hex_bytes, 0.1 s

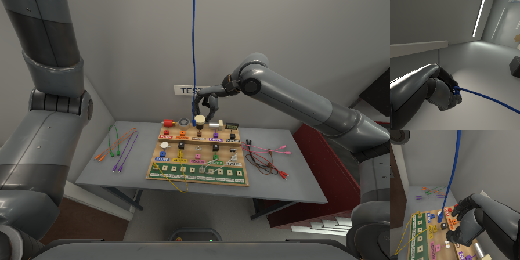R 27 333 369, -24 94 -25, -72 0 69, 36, tips 17 21 123, 26 73 124, 6 73 124, -13 40 66. L 14 -128 397, 63 43 65, -62 78 8, 2, tips 17 -34 123, 24 -57 125, 6 -49 123, -14 -43 56. Base. Head 0 49. Camera 643, 0 75 66, 100 0 0

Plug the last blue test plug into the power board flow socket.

80E8008088008008009F1800800800800800800800800800800800800800800800800800800FFF800800800800800800800800800800800800800800800800800
